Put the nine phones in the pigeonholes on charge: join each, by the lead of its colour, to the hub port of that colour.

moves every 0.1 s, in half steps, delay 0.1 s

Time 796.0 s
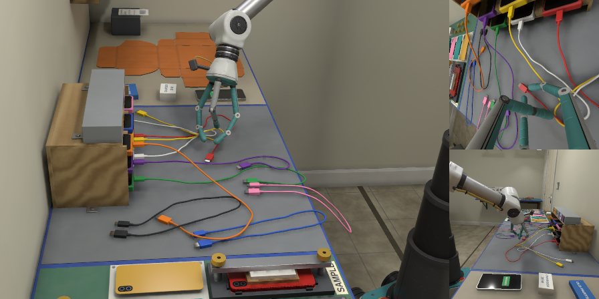C530 R499674561485582444520558579046t500553655i515509699m485509700e568579660

R504534475
R504530485
R503524493
R504520497
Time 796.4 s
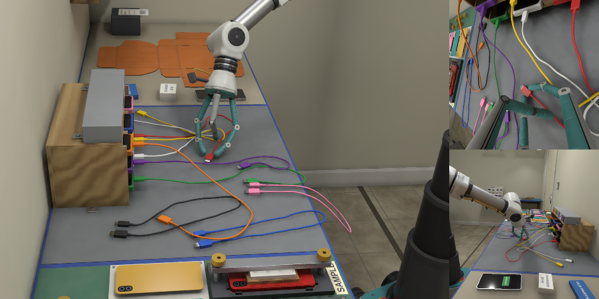C530 R500680557487582444518558580046t500553655i515509699m485509700e567584656

R502514500
R504512497i501502501m500503501
Ri502505502m501506502
R503510495i502508503m501509502
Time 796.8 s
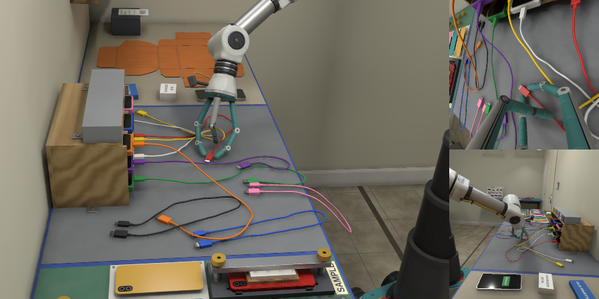C530 R500682557486582444518558580044t500553655i515506698m484506699e567585655

Ri503510504m501512503
Ri504512504m501515503
Ri505513504m502516503
hold
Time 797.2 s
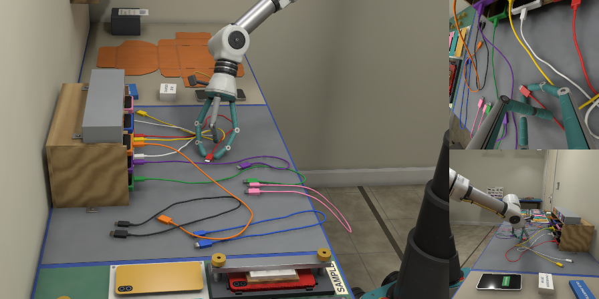C530 R500681556486581444518558579045t500553655i515509700m485508700e567585655

Ri488492498m510494500
Ri479486491m522487491
R502516498m521489491
Ri483498494m517499494
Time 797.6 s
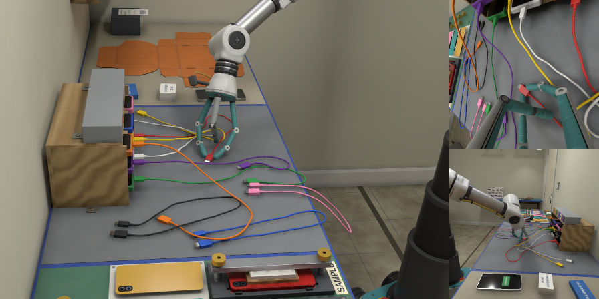C530 R500683557487582444518557580039t500553655i512500698m488500698e567586655

hold
Ri484502496m516503496
hold
Ri485501496
hold
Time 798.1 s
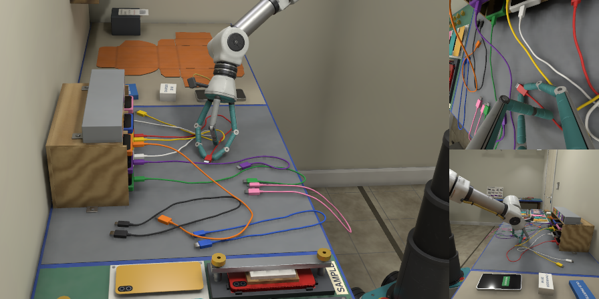C530 R500683557486582444518558580038t500553655i512500698m487499698e567586655

hold
R504494497
R506486499500504500500
R508470501500508500500
R508454503500512500500
R510434501500520500500
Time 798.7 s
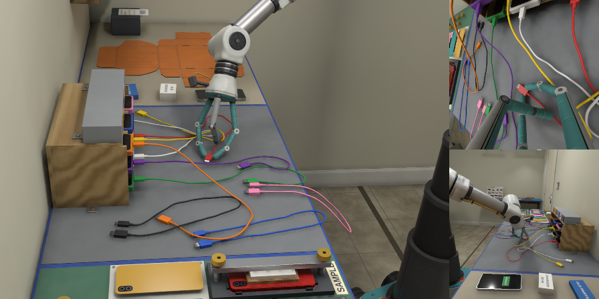C530 R500681557485582444520558579039t500553655i512501699m488502698e567585656

R509422495500528500500
R508416483500536500500
R506414469500542500500
R504416459500546500500
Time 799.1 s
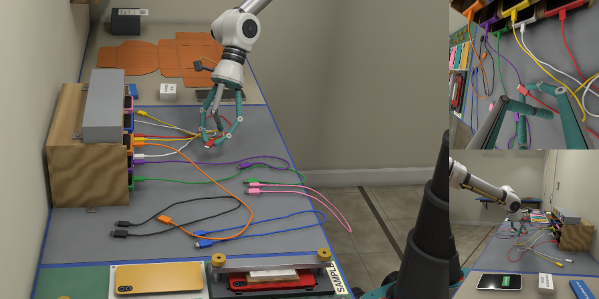C530 R500670556477582447531558576039t500553655i512501699m488502699e566577660

R501420453500550498500
R499424450500552498500
R494426446500552500500
R492430443500552500500
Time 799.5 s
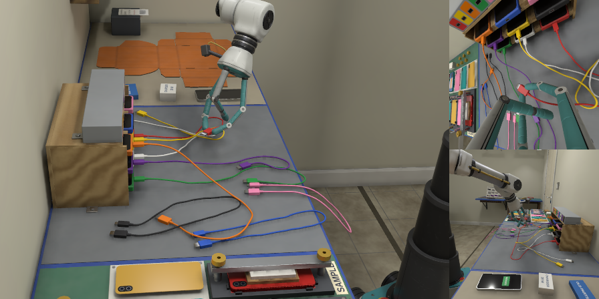C530 R499659550466582454549557566039t500553655i512501699m488502699e564573659

R486432435500552502500
R481436424500552500500
R475440415500552500500
R470446403500552500500
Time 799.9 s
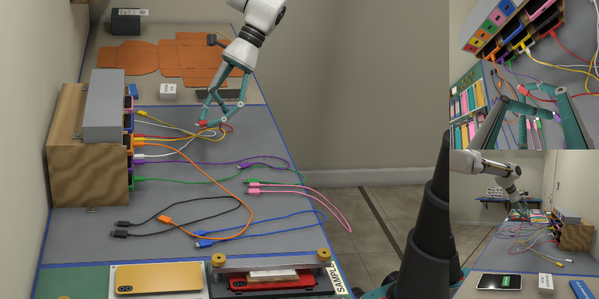C530 R496649539454582466566557548039t500553655i512501699m488503699e557580648

R464452394500550502500
R461454388500550502500
R459456385500550502500
R459458387500550502500
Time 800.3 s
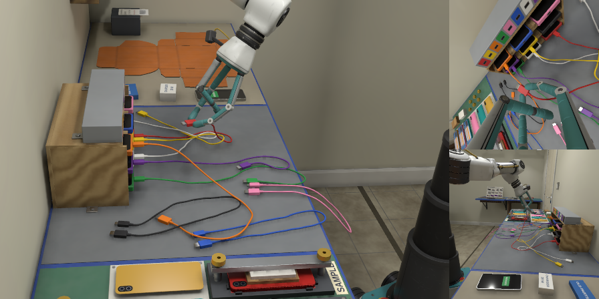C530 R489642525447582479576557530039t500553655i512501699m488503699e549588626

R457460389500548502500
R450468404500542502500
R438478422500534502500
R430492452500524500500
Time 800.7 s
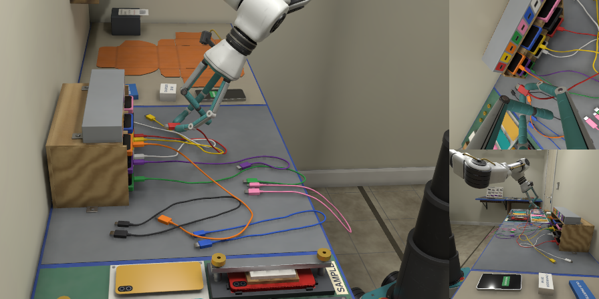C530 R482638511443582491581557513039t500553655i512501699m488503699e545590607

R426502478
R433508500500504498500
R443510510500498498500
R456508515497494496500
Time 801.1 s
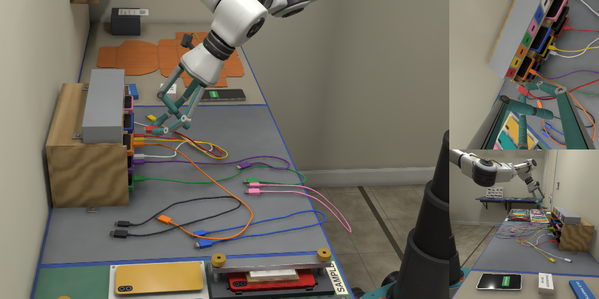C530 R470638508444583495582556507039t500553655i512501699m488503699e542588595

R468506513497492494500
R477504511497492496500
R487502510497494496500
R493500505
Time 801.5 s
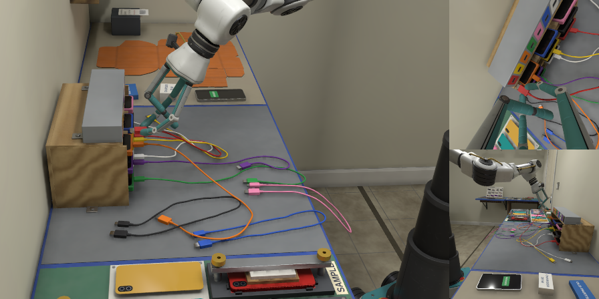C530 R465640510446584492583554510039t500553655i512501699m488503699e542587597

hold
R500498500500498500500
hold
hold
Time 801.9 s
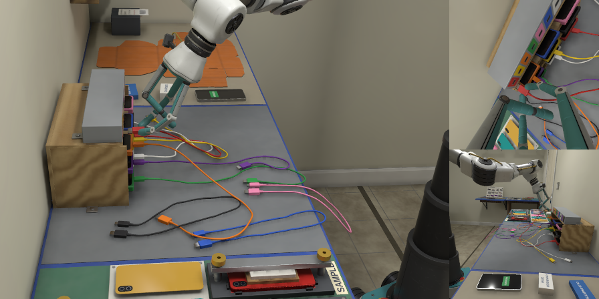C530 R464640510447584491584554510039t500553655i512501699m488503699e542587597

R504496499
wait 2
R500494498501506496500
R493492497503510492500
R491492495503510490500
R491494495
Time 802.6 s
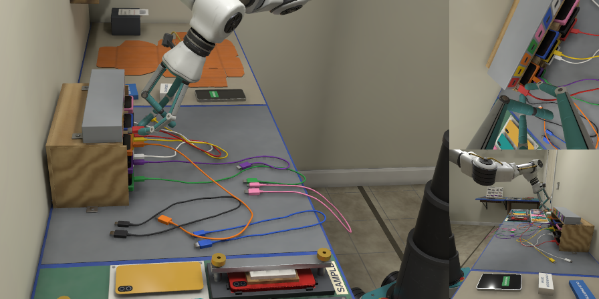C530 R464640511448585492584553509039t500553655i512501699m488503699e542587596

R493496497
R494496499500502500500
R496496499
R496496499
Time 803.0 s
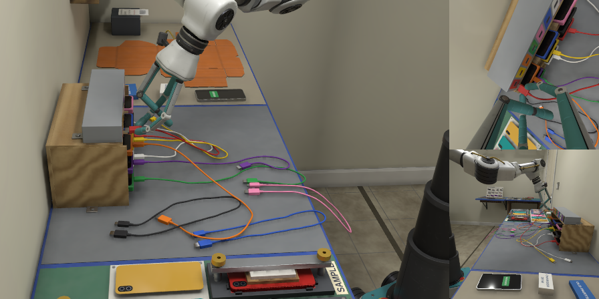C530 R462640510451587494586550507039t500553655i512501699m488503699e541585593

R496496499
R496496499
R494496499
R492496497
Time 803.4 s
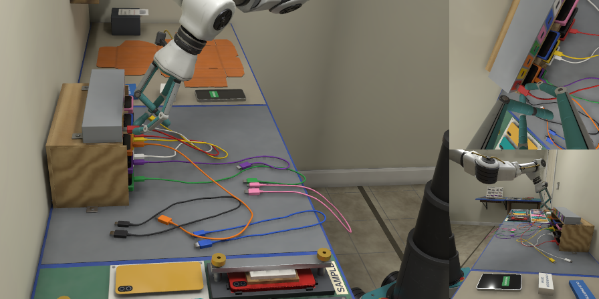C530 R461639510450587495586550507039t500553655i512501699m488503699e541585592

R492496497
R490496497
hold
hold
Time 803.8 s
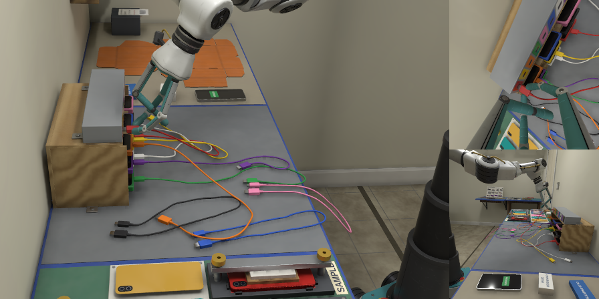C530 R460639510450587495586550507040t500553655i513504699m489506699e541584592

hold
hold
Ri477490490m521487490
hold
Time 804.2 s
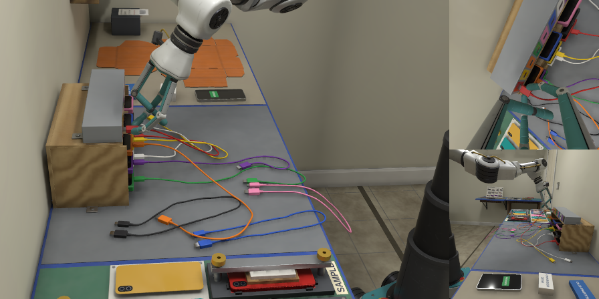C530 R460639510451587495586550507040t500553655i513505699m489507699e541584591

Ri477491491m521488491
Rm521492492
hold
hold
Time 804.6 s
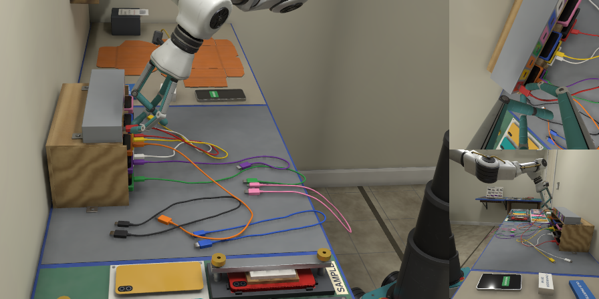C530 R460639510451587494587550507039t500553655i513503698m489504698e541584591

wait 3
R496500499
R494500499
R492500499
R490498499
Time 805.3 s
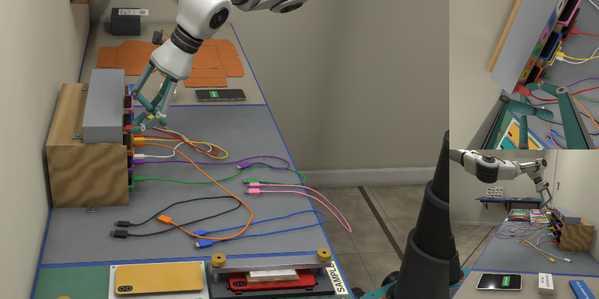C530 R460639510451587495587550507039t500553655i513503698m489505698e541584591

R488498500
R488496500
hold
hold
